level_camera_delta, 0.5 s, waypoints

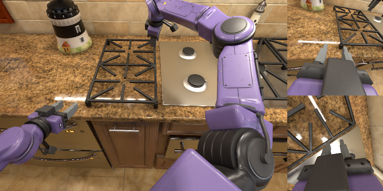R 57 436 730, 3 95 32, 33 -32 89, 32. L -277 466 344, 18 41 89, 98 0 -20, 48. Camera 542, 0 76 65, 100 0 0

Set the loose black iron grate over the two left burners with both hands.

R445515495500472485500 L510536526512547496500
